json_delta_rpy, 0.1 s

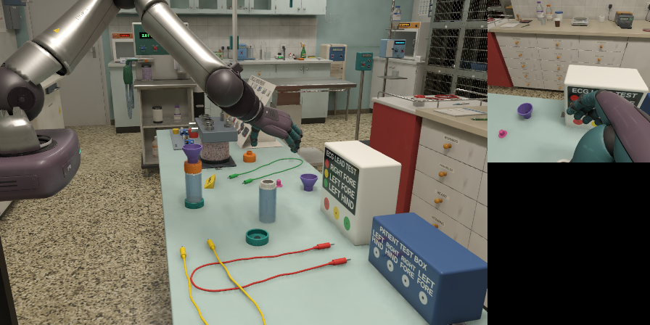R 619 66 219, 13 59 -80, 99 -15 5, 78, tips 15 0 125, 21 93 125, 4 94 125, -12 94 122, -27 95 107. Base. Camera 345 -882 486, 20 93 -31, 98 -21 0

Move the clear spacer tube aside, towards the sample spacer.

{"arm": {"position": {"x": -1.3, "y": -0.9, "z": -8.0}, "rotation": {"roll": -0.6, "pitch": 0.4, "yaw": 2.1}}}
